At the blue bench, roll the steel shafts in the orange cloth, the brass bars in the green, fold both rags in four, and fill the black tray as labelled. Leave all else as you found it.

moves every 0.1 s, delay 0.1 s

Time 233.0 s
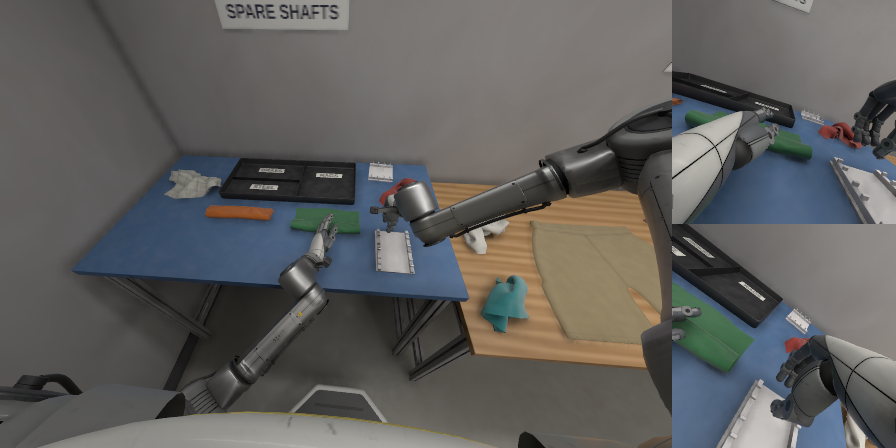C548 R542636372500600501507499600026t515530634i525572635m507572635r488572632e609537317 L507652365575555537532520407039t531395601i529345605m505335610r483343604e431647250 E505548

L501502509r496502503
L500502510r495502503
L500502510r495503504
L500502510r494504504
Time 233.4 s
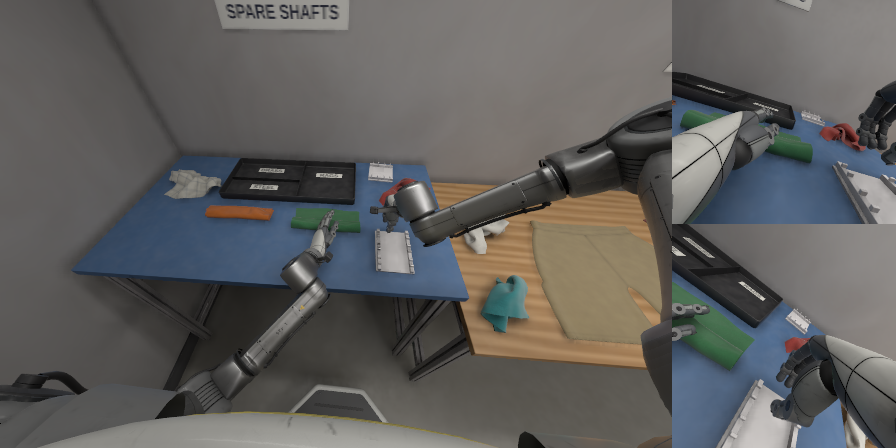C548 R542637372500600501507499600026t515530634i525572635m507572635r488572632e609537317 L507653370575555538531521407039t531395601i529345605m505335610r483342603e432646254 E505548

L500502510r494504504
L500502509r494504504e499497514
L500502509
L500502510r494504504
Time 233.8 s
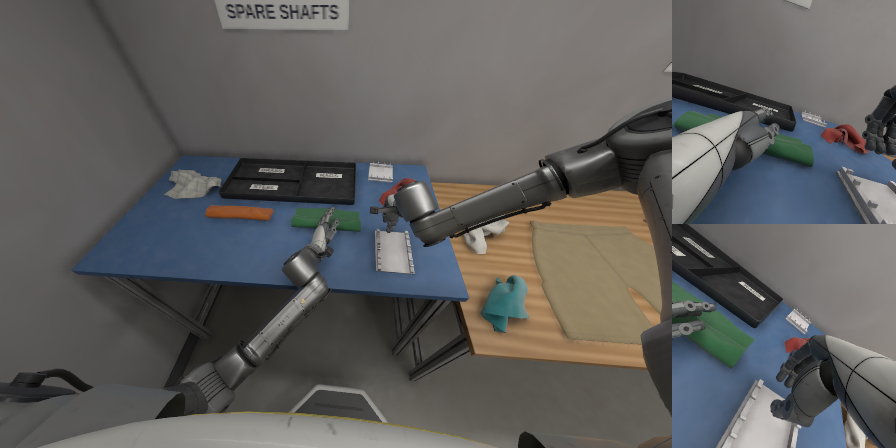C548 R542637372500600501507499600026t515530634i525572635m507572635r488572632e609537317 L508653374575555538531521407039t531395601i529345605m505335610r482343605e432645258 E505548

L500502510
L500503509
L501503509r494503503
L501503509
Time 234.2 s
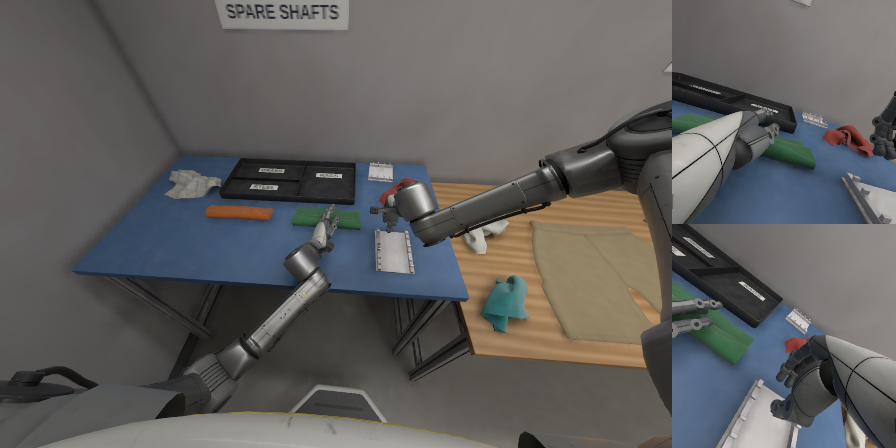C548 R542637372500600501507499600026t515530634i525572635m507572635r488572632e609537317 L508653378574555538531521407039t531395601i529345605m505335610r481344605e433645262 E505548

L500503510r494503503
L500503510
L500504510
L500504509
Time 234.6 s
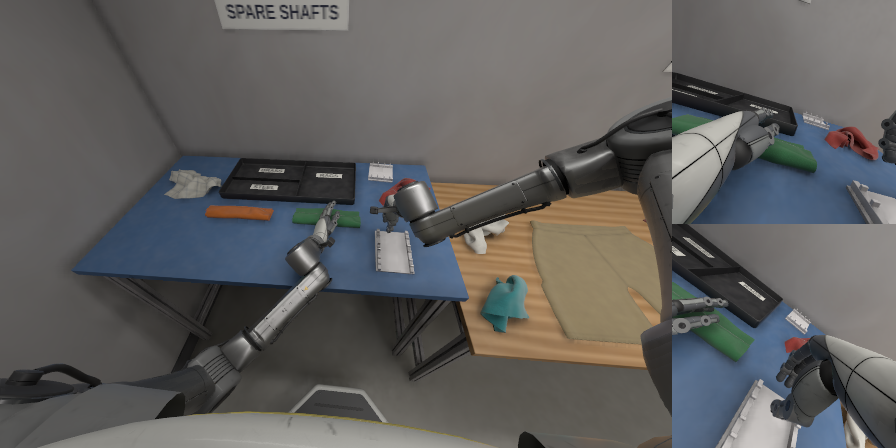C548 R542637372500600501507499600026t515530634i525572635m507572635r488572632e609537317 L508654383574555538531521407039t531395601i529345605m505335610r481344605e434644266 E505548

L500503508
L500503507
L500503505
L500503503
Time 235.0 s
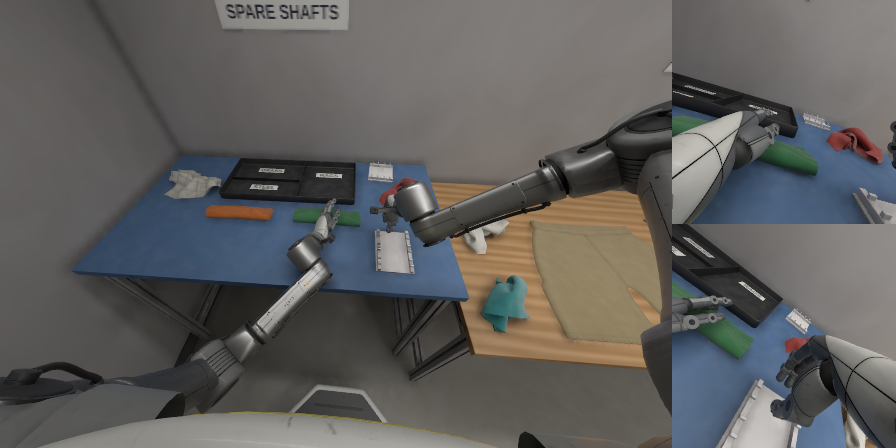C548 R542637372500600501507499600026t515530634i525572635m507572635r488572632e609537317 L509654386574555538531521407039t531395601i529345605m505335610r480344606e435643268 E505548

hold
hold
Lr495502502
hold
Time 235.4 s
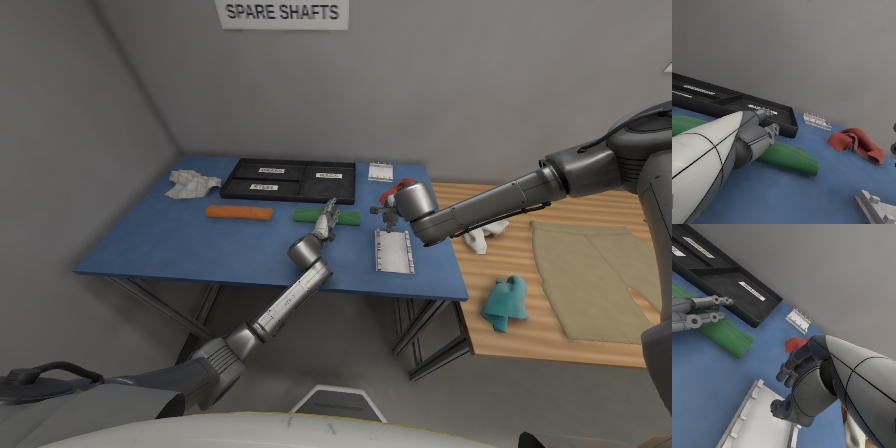C548 R542637372500600501507499600026t515530634i525572635m507572635r488572632e609537317 L509654386574556538531521407039t531395601i529345605m505335610r480344605e435643269 E505548

hold
hold
L499500498
L499498498
